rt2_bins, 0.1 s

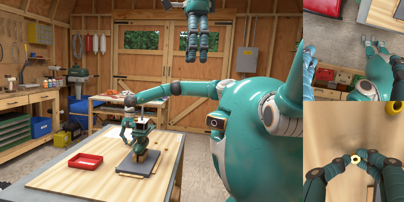R 536 -320 36, 1 1 -100, -98 19 -1, 8, tips 0 -12 145, 12 13 146, -12 13 147. L 305 316 505, 0 0 -100, 0 -100 0, 126, tips 0 75 145, 12 -74 147, -12 -74 147. Base. Camera 384 862 485, 3 -98 -17, -100 -4 5

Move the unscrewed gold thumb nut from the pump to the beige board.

0 128 128 126 128 128 128 255 128 128 128 128 128 128 128 128 128 128 128 128 128 128 128 0 128 128 128 128 128 128 128 128 128 128 128 128
